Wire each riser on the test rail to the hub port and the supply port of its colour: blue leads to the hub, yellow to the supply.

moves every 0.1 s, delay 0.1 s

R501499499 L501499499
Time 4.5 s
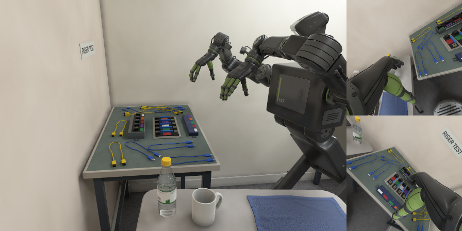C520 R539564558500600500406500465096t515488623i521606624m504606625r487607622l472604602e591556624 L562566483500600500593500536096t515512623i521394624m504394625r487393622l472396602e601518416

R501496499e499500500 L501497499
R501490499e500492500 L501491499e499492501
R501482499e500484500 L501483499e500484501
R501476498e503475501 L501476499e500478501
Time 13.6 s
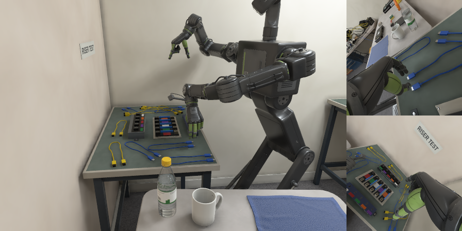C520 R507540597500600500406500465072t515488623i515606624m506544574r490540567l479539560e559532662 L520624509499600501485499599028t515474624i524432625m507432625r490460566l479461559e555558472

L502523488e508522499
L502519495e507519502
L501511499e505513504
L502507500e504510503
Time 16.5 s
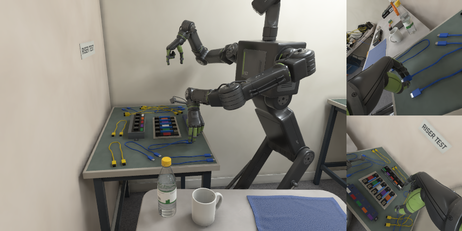C520 R499552593507599492410502456042t515507625i515585625m506544574r490540567l479539560e551551657 L520623505494600497495503600012t515468624i524441626m507441625r490459556l478459551e556557467

R495538462494492496500t500510500i500488500 L502452499497526510500e491433488
R495537462494492496500t500509500i500493500e493518490 L502448498497528510500e497428488
R496537461494492497500t500509500i500495500e490528480 L501447498496530510500e505436485
R497536461495492497500t500504499i500493499r500500499e488536474 L500447498496530511500
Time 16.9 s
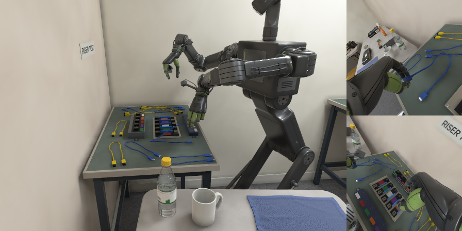C520 R497569576514598485417504445022t515520625i516572626m506544574r490540567l479539560e546562650 L519602505478598498533510594012t515468624i524441626m507441625r490457556l478458551e555529460

R498537459495491497500t502523493i503473491m500500498r500500497l500501498 L499447498496530511500
R499535459495491498500t501509498i501491498m500500499r500500499l500500499 L499446497496530511500
R501534458496491498500t502522493i503483494m500500498r500501498l500501498 L499446497497530511500
R502532458496491498500t499489504i498515505m500500501r500500501l500500501 L500447498497530511500
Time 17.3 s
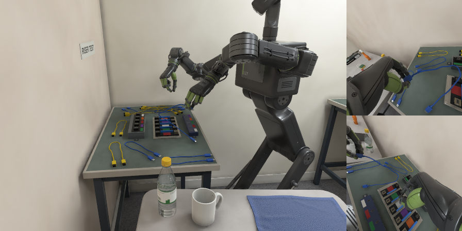C520 R496585558521596480425503433000t516536621i517555621m506544573r490540565l479539558e542575638 L518579504463593505568523569012t515468624i524441626m507441625r490457556l478458551e565510448

R504528460496492499500t498487504 L500447498497530511500
R506523464497493500500 L499447498497530511500
R506516472498494500500m500500501 L499447497497530511500e550493458
R505509481498496500500t500498500 L499447497497529511500
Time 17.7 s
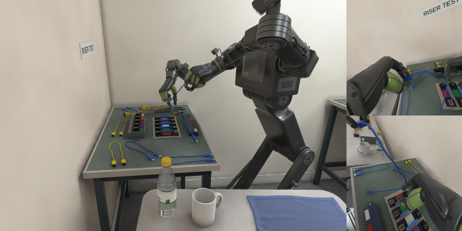C520 R498597542526594479434501425014t515526625i515567626m506544574r490540566l479539559e540583627 L517556504454587520587538532012t515468624i524441626m507441625r490457556l478458551e584502431

R504504490 L500451497497527510500
L500456498497524509500
R501499501500500500500 L500463499498518507500
L500467500500512505500e520490497
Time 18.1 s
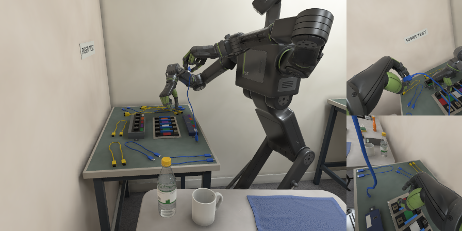C520 R499599538526594478436500423015t515525624i515568626m506544574r490540566l479539559e540584626 L516537504452582533586551497012t515468624i524441626m507441625r490457556l478458551e601501421

L500463500500506502500
L500457500
L501462501
L501472501501500500500
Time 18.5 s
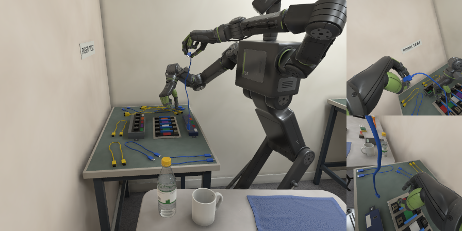C520 R499599538527594478436500423015t515525624i515568626m506544574r490540566l479539559e540584626 L516520504453580536584554490012t515468624i524441626m507441625r490457556l478458551e607492424

L501481500
L501487499
hold
L501497500
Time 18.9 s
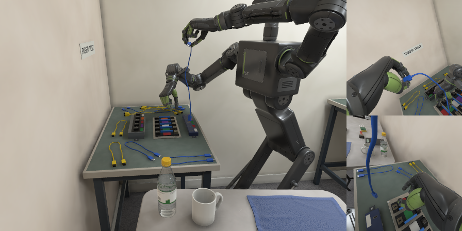C520 R499599538527594478436500423015t515525624i515568626m506544574r490540566l479539559e540584626 L516513504453580537584554490012t515468624i524441626m507441625r490457556l478458551e609489425

hold
hold
hold
hold
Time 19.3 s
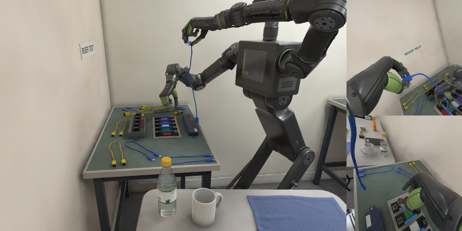C520 R499599538527594478436500423015t515525624i515568626m506544574r490540566l479539559e540584626 L516513504453580537584554490012t515468624i524441626m507441625r490457556l478458551e609489425

hold
R502498500
hold
hold
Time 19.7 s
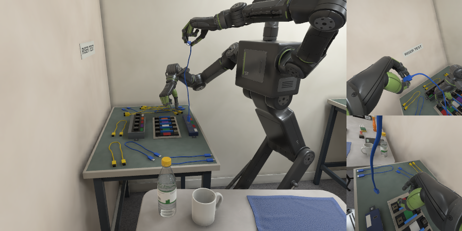C520 R499599538527594478436500423015t515525624i515568626m506544574r490540566l479539559e540584626 L516513504453580537584554490012t515468624i524441626m507441625r490457556l478458551e609489425

hold
hold
hold
Lt501487496i498507497m500505498
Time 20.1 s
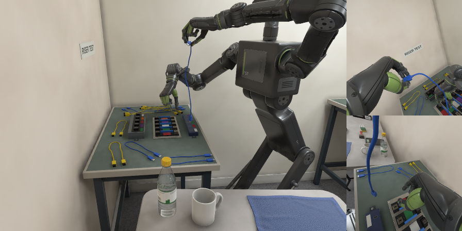C520 R499599538527594478436500423015t515525624i515568626m506544574r490540566l479539559e540584626 L516513504453580537584554490012t515468624i524441626m507441625r490457556l478458551e609489425

hold
hold
hold
hold
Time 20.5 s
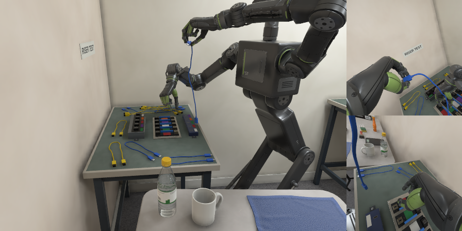C520 R499599538527594478436500423015t515525624i515568626m506544574r490540566l479539559e540584626 L516513504453580537584554490012t514468624i523441625m507440625r490457556l478458551e609489425

hold
hold
hold
hold
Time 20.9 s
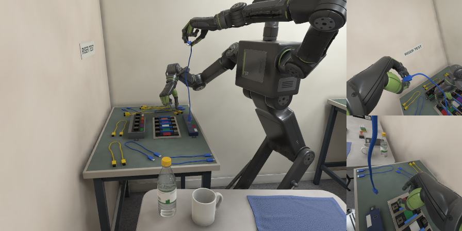C520 R499599538527594478436500423015t515525624i515568626m506544574r490540566l479539559e540584626 L516513504453580537584554490012t514468624i523441625m507440625r490457556l478458551e609489425

hold
hold
hold
hold
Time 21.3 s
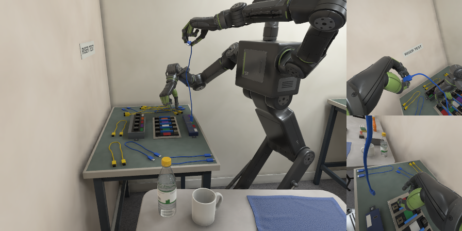C520 R499599538527594478436500423015t515525624i515568626m506544574r490540566l479539559e540584626 L516513504453580537584554490012t514468624i523441625m507440625r490457556l478458551e609489425

hold
hold
hold
hold
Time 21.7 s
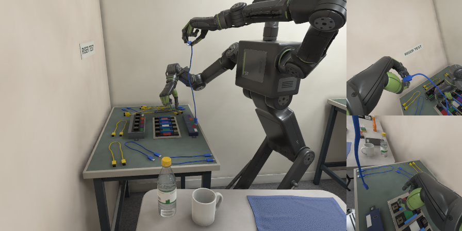C520 R499599538527594478436500423015t515525624i515568626m506544574r490540566l479539559e540584626 L516513504453580537584554490012t514468624i523441625m507440625r490457556l478458551e609489425

hold
hold
hold
hold
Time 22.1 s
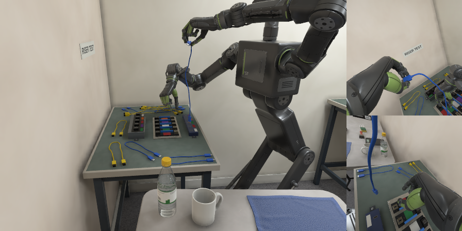C520 R499599538527594478436500423015t515525624i515568626m506544574r490540566l479539559e540584626 L516513504453580537584554490012t514468624i523441625m507440625r490457556l478458551e609489425

hold
hold
hold
hold
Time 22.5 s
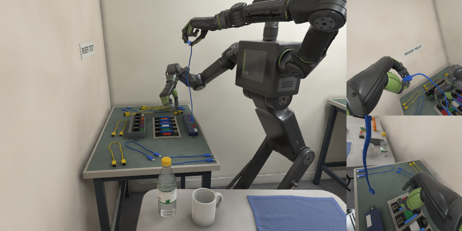C520 R499599538527594478436500423015t515525624i515568626m506544574r490540566l479539559e540584626 L516513504453580537584554490012t514468624i523441625m507440625r490457556l478458551e609489425

hold
hold
hold
hold
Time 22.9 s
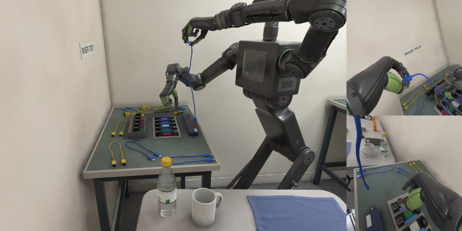C520 R499599538527594478436500423015t515525624i515568626m506544574r490540566l479539559e540584626 L516513504453580537584554490012t514468624i523441625m507440625r490457556l478458551e609489425

hold
hold
hold
hold
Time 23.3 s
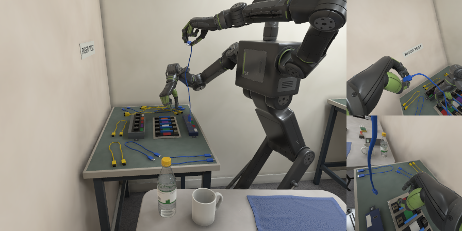C520 R499599538527594478436500423015t515525624i515568626m506544574r490540566l479539559e540584626 L516513504453580537584554490012t514468624i523441625m507440625r490457556l478458551e609489425

hold
hold
hold
hold
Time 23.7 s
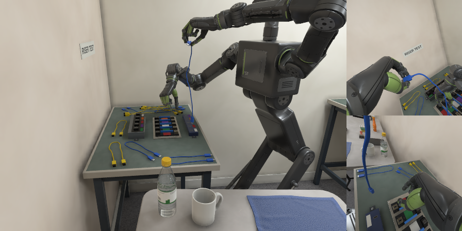C520 R499599538527594478436500423015t515525624i515568626m506544574r490540566l479539559e540584626 L516513504453580537584554490012t514468624i523441625m507440625r490457556l478458551e609489425

Lt503487496i499506498m499506497
hold
hold
hold
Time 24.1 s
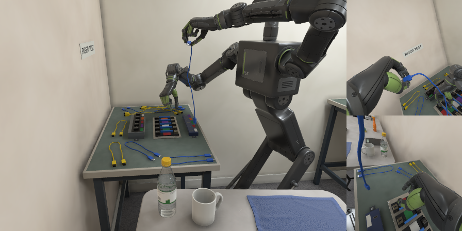C520 R499599538527594478436500423015t515525624i515568626m506544574r490540566l479539559e540584626 L516513504453580537584554490012t515468624i523441625m506441625r490457556l478458551e609489425

hold
hold
hold
hold
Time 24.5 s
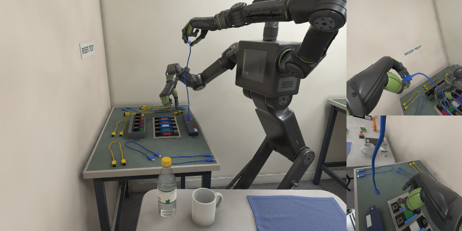C520 R499599538527594478436500423015t515525624i515568626m506544574r490540566l479539559e540584626 L516513504453580537584554490012t515468624i523441625m506441625r490457556l478458551e609489425

hold
hold
hold
hold
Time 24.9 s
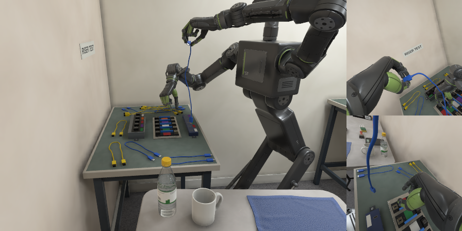C520 R499599538527594478436500423015t515525624i515568626m506544574r490540566l479539559e540584626 L516513504453580537584554490012t515468624i523441625m506441625r490457556l478458551e609489425

hold
Lt501487496m499505498
hold
hold
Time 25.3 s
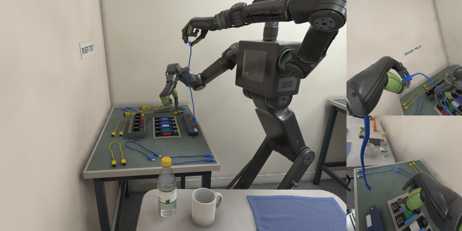C520 R499599538527594478436500423015t515525624i515568626m506544574r490540566l479539559e540584626 L516513504453580537584554490012t515468624i523441625m506441625r490457556l478458551e609489425

hold
hold
hold
hold
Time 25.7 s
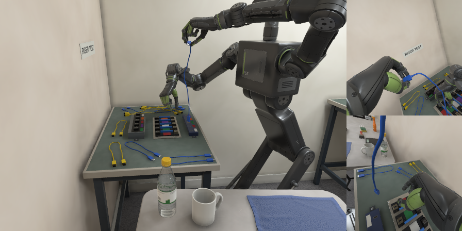C520 R499599538527594478436500423015t515525624i515568626m506544574r490540566l479539559e540584626 L516513504453580537584554490012t515468624i523441625m506441625r490457556l478458551e609489425

hold
hold
hold
hold
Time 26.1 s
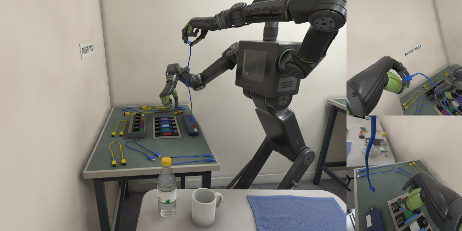C520 R499599538527594478436500423015t515525624i515568626m506544574r490540566l479539559e540584626 L516513504453580537584554490012t515468624i523441625m506441625r490457556l478458551e609489425

hold
hold
hold
hold
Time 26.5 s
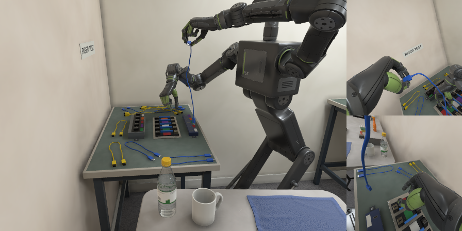C520 R499599538527594478436500423015t515525624i515568626m506544574r490540566l479539559e540584626 L516513504453580537584554490012t515468624i523441625m506441625r490457556l478458551e609489425

Lt500487496
hold
hold
hold
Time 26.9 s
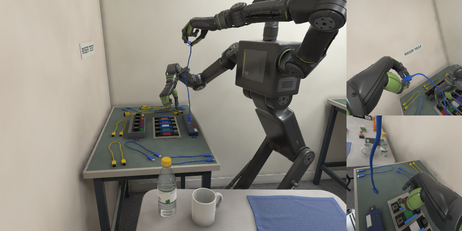C520 R499599538527594478436500423015t515525624i515568626m506544574r490540566l479539559e540584626 L516513504453580537584554490012t514468624i523441625m506440625r490457556l478458551e609489425

hold
hold
hold
hold
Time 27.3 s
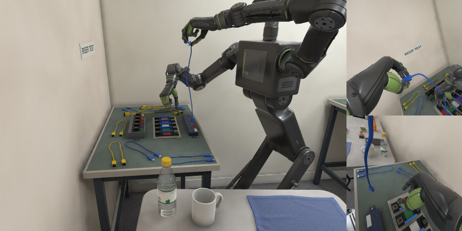C520 R499599538527594478436500423015t515525624i515568626m506544574r490540566l479539559e540584626 L516513504453580537584554490012t514468624i523441625m506440625r490457556l478458551e609489425

hold
hold
hold
hold
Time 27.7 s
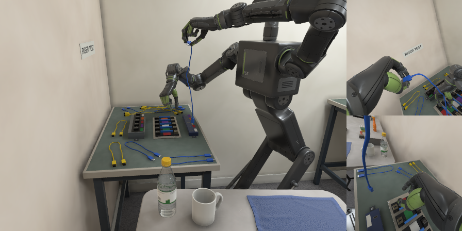C520 R499599538527594478436500423015t515525624i515568626m506544574r490540566l479539559e540584626 L516513504453580537584554490012t514468624i523441625m506440625r490457556l478458551e609489425

hold
hold
hold
hold
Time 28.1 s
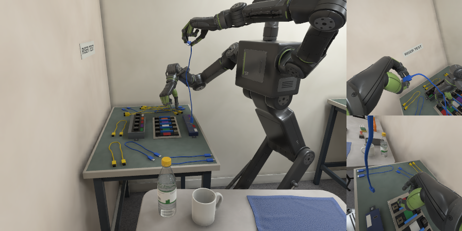C520 R499599538527594478436500423015t515525624i515568626m506544574r490540566l479539559e540584626 L516513504453580537584554490012t514468624i523441625m506440625r490457556l478458551e609489425

hold
hold
Lt503487496m500506498
hold
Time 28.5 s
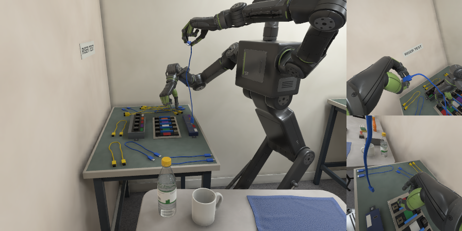C520 R499599538527594478436500423015t515525624i515568626m506544574r490540566l479539559e540584626 L516513504453580537584554490012t514468624i523441625m506440625r490457556l478458551e609489425

hold
hold
hold
hold
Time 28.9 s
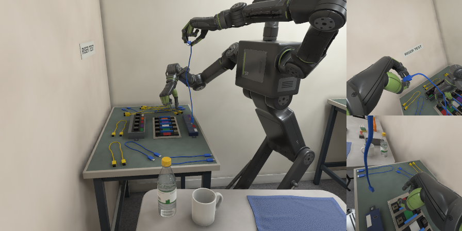C520 R499599538527594478436500423015t515525624i515568626m506544574r490540566l479539559e540584626 L516513504453580537584554490012t514468624i523441625m506440625r490457556l478458551e609489425

hold
hold
hold
hold
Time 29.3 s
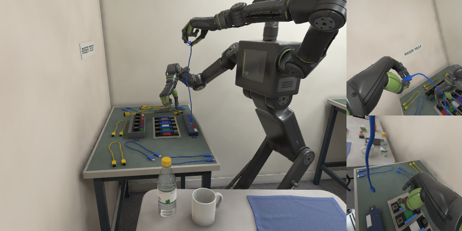C520 R499599538527594478436500423015t515525624i515568626m506544574r490540566l479539559e540584626 L516513504453580537584554490012t514468624i523441625m506440625r490457556l478458551e609489425

hold
hold
hold
hold
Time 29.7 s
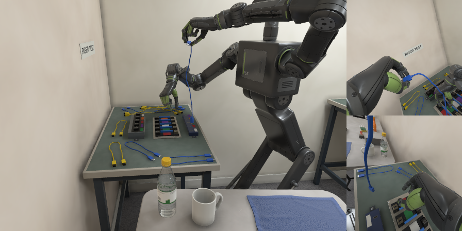C520 R499599538527594478436500423015t515525624i515568626m506544574r490540566l479539559e540584626 L516513504453580537584554490012t514468624i523441625m506440625r490457556l478458551e609489425

hold
hold
hold
hold
